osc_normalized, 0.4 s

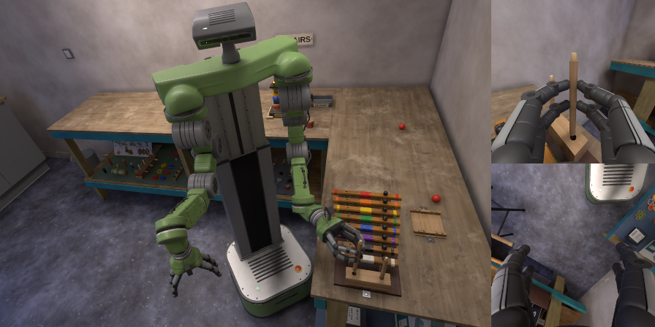R 387 -361 101, 0 0 -100, 0 100 0, 126, tips 18 -74 147, 18 74 147, -18 74 147, -18 -74 147. L 572 112 150, 99 13 -1, 13 -99 4, 7, tips 19 11 146, 18 -11 147, -18 -11 147, -18 12 146. Base. Camera 963 -277 955, -75 21 -62, 38 91 -15

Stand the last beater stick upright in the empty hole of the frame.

[0.000, 0.000, 0.000, 0.000, 0.000, 0.000, -1.00, 0.000, 0.000, 0.000, 0.000, 0.000, 0.000, 0.000, 0.000, 0.000, 0.000, 0.000, 0.000, 0.012, -0.037, -0.008, 0.044, -0.008, -0.028, 1.00, 0.000, 0.000, 0.000, 0.000, 0.000, 0.000, 0.000, 0.000, 0.000, 0.000, 0.000, 0.000, 0.000, 0.000, 0.000]
